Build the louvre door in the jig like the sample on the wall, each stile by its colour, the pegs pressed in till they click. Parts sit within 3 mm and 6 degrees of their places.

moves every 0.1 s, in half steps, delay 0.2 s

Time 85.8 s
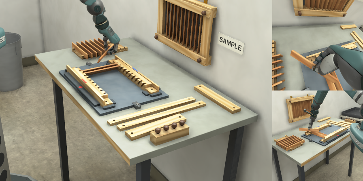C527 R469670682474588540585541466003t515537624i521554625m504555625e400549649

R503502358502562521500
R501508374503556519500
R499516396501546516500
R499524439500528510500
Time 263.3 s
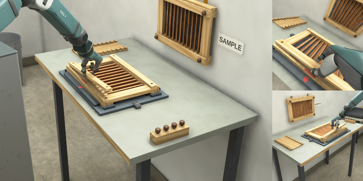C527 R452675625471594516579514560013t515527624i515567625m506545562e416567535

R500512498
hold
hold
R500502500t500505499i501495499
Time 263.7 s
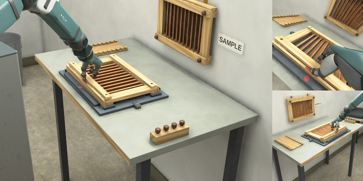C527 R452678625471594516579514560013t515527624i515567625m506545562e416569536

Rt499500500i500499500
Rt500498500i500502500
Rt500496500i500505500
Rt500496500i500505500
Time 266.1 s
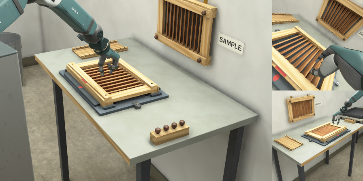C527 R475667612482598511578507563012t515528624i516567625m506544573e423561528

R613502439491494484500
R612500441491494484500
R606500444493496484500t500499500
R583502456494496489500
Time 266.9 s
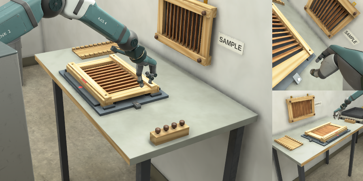C527 R513668592500600500574500567017t515524624i516569625m506544574e439569519

hold
hold
B504500495
B512500486
B522500475
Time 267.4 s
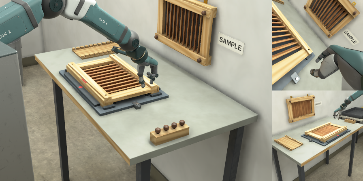C527 R514668592500600500574500568017t515524624i516569625m506544574e440569518

R498500502 B531499465
R500500500 B538498455
B546498446
B553497440
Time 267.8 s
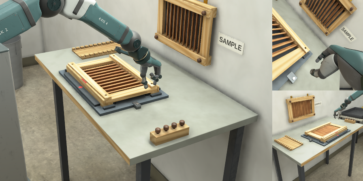C527 R519668588500600500580500560017t515524624i516569625m506544574e438569522

R500500502 B559497433
B564496425
B569495421
R500502498 B572494416
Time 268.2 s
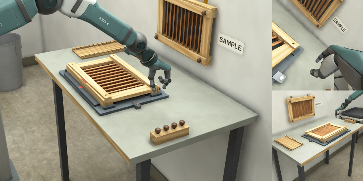C527 R527668581500600500588500547017t515524624i516569625m506544574e436569528

B573494416
B573494416
B573494417
B572494418
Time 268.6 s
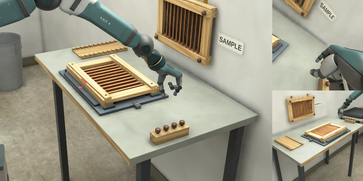C527 R536668567500600500598500521017t515524624i516569625m506544574e435569542

B570495421
R502500500 B565495426
B560496431
R500500498 B554496437
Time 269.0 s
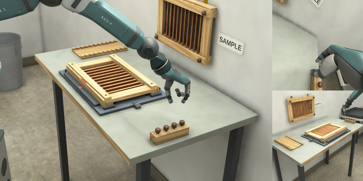C527 R541668556500600500600500501017t515524624i516569625m506544574e436569550

B547497447
B540497454
R500500500 B532498465
B524498475
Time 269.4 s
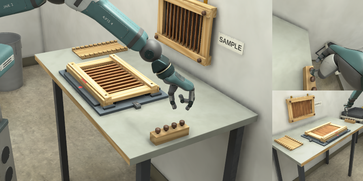C527 R543668545500600500599500483017t515524624i516569625m506544574e439569558

R500500502 B514499486
R500498502
hold
hold
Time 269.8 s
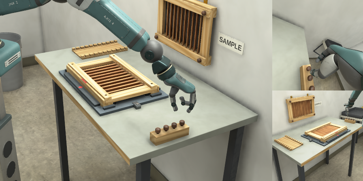C527 R544668542500600500597500477017t515524624i516569625m506544574e441569562

hold
hold
R500500500
hold
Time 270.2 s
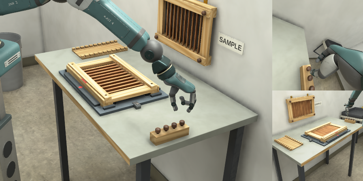C527 R544668542500600500597500477017t515524624i516569625m506544574e441569562

hold
hold
R500514498
R502528498
R502532498
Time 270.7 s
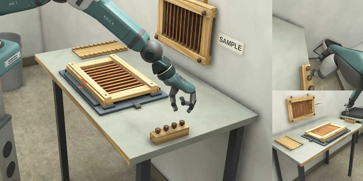C527 R544668541500600500597500477017t515524624i516569625m506544574e441570562

R502524498
R500514498
hold
hold
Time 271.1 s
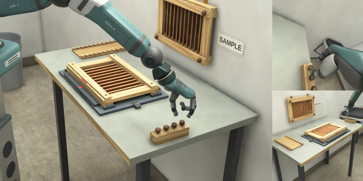C527 R544673541500600500597500477017t515524624i516569625m506544574e443573562

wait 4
R500512502
R500524502
R499530504
R500528502
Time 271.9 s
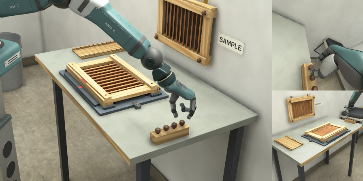C527 R544674541500600500597500477017t515524624i516569625m506544574e443574561

R500518502
hold
hold
Rt500504500i499497500
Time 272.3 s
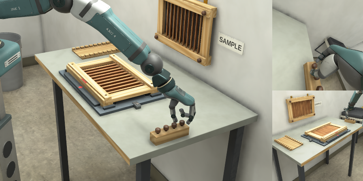C527 R544680541500600500597500477017t515524624i516569625m506544574e444578561

hold
Rt500504500i500497500
Rt500504500i500496500
Ri500496500
Rt500503500i500496500
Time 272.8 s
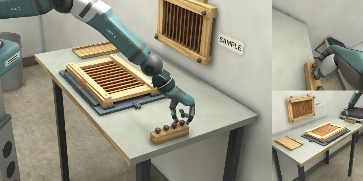C527 R544680541500600500597500477011t515529624i515566625m506544574e444578561

Rt500503500i501496500
Rt500504500i501496500
Rt500501500i500498500
Rt501507498i501493498m500500498
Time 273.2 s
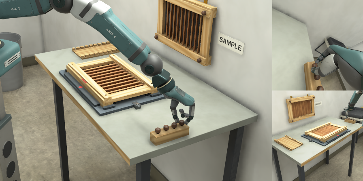C527 R544680541500600500597500477007t515531624i516562625m506544574e444578561

Rt501512496i502487496m500500497
Rt501514495i502486495m500500497
Rt501515495i502485494m500500497
Ri502485495m500500497
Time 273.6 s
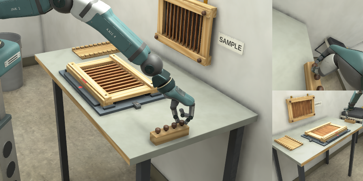C527 R544680541500600500597500477004t515533624i516561625m507544572e444578561

Rm500500497
Rm500500497
hold
R500494500m500500497
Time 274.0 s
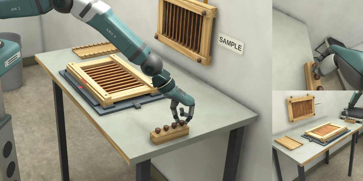C527 R544680541500600500597500477004t515533624i516561625m507544568e444578561

R500460500
R497424508m500500497
R486420544500494500500
R470442584500488500500
R463470615500484500500m500501498
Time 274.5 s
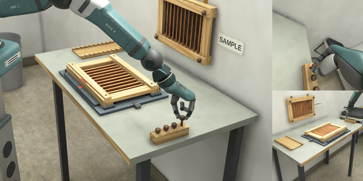C527 R544670542500600500597500477004t515533624i516560625m507544565e441568563

R459484625500482500500
R458490629500480502500
R458490631500480502500
R458490633500478500500
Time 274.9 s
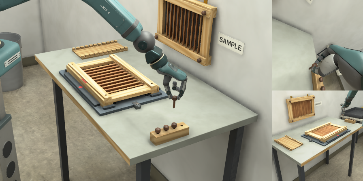C527 R537664562501600500599499487005t515533624i516560625m507545563e438559571

R456492630500478500500
R458490631502478500500
R458490629502478502500
R463492615500480502500
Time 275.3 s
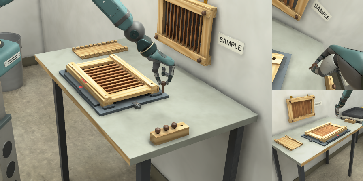C527 R528662588501600500600499503005t515533624i516560625m507545562e433551582

R468496596500482500500
R480508564
R492518533502496500500
R498516512
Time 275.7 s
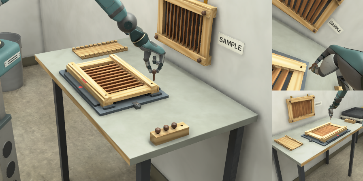C527 R521661610501600500599500517005t515533624i516560625m507545562e430547591

hold
R498500502
hold
hold
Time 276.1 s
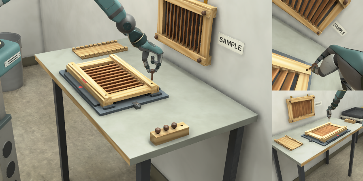C527 R520663614500600500598499519005t515533624i516560625m507545562e430549593

hold
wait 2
R500512500
R502524500502502500500
R502528500
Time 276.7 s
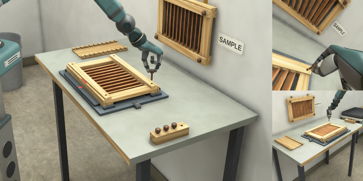C527 R519663614500600500598500518005t515533624i516560625m507545562e430549593

R502520500
hold
R498502500
hold
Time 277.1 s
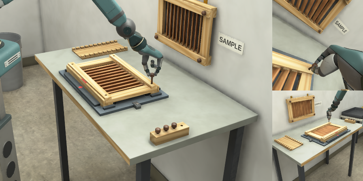C527 R520668614500600501598500518005t515533624i516560625m507545562e432551594

hold
hold
R502504498
R502510498t503515496
R502516498
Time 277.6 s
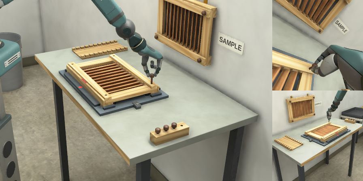C527 R519668614500600501598500518005t515533624i516560625m507545562e432552594

R500516500
hold
R498506500
hold
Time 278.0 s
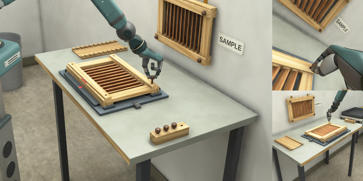C527 R520671614500600501598499517005t516533624i515561625m507545562e434553594

hold
Rt500507498i501492498
Rt499500500i500499500
Rt500498500i500502500
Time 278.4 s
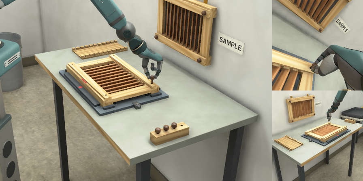C527 R520671614501600501598499517005t516533624i515561625m507545562e434553594

Rt500496500i500504500
R500502500t501496500i500504500
hold
Rt500498500m500499505
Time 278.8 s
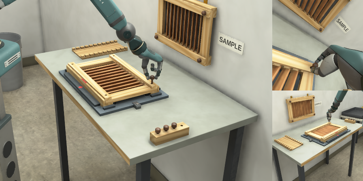C527 R520672614500600501598500517010t516530624i515564626m507545562e434554594

Rt499499500m500499506
hold
hold
Rm500498504
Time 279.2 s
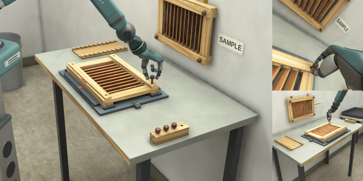C527 R520672614500600501598500517013t516527624i515566626m507544567e434554594

hold
Rm499499504
hold
hold
R500476500498498500500m500501501
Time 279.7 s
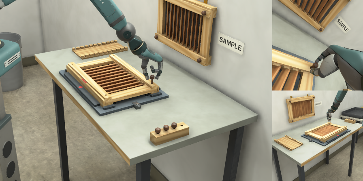C527 R520671614500600501598500517012t516527625i515566626m506542572e434554594

R498458500498496502500t499506500i500494500m500501502
R498464502
R498486502i501493500
Rt500505500i501493500
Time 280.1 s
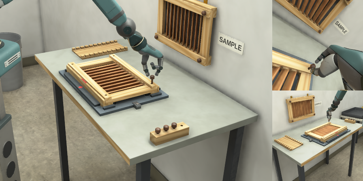C527 R520666614500600500598500519008t515530625i515564626m506543574e432551593

Rt500505500i500493500
Rt500505500i500493500
Rt500505500i501494499
Rt500505500
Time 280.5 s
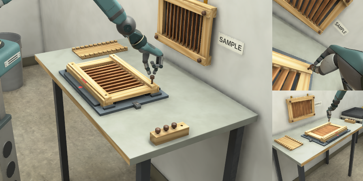C527 R519666614500600500598500519000t515536625i516556626m506543575e431550593

hold
Rt500504499i500498500m500500499
Ri500499500
Rt500506498i500497499
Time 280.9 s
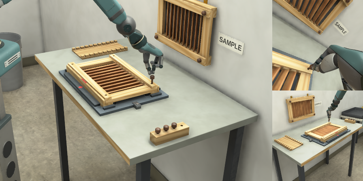C527 R519666614500600500598500519000t515539625i517551625m506543574e431550593

Rt501506498i501495498m500500497
hold
R500504500m500500497
R502510500m500500497
R502514498498498500500
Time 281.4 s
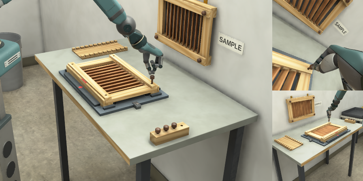C527 R519666614500600500598500519000t515541624i517552625m506543571e431550593

R502514498t500504499
R500510500t501507498i502490497
Rt501508498m500500501
hold
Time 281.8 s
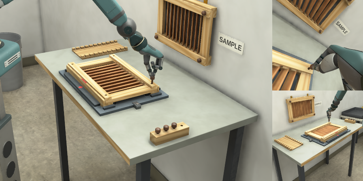C527 R520668614500600499598500520000t515541625i517551625m506543569e432551593

R498506500i500490496m500500502
R498508500
R498516500i501491497
R498526500
